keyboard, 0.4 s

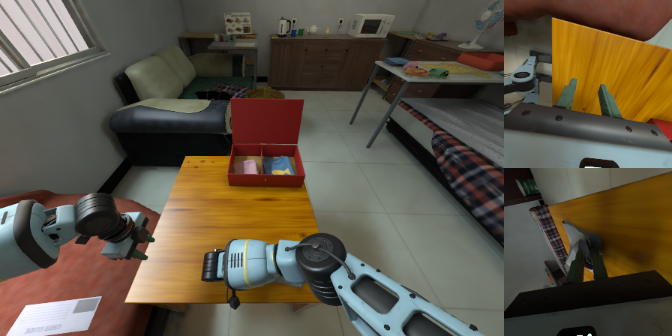R 60 668 161, 80 59 10, -59 81 -2, 16. L -325 541 191, 8 100 0, 1 0 100, 41. Base. Head 0 45. Camera 1233, 0 71 71, 100 0 0

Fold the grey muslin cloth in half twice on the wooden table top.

R> a12 r9 s1
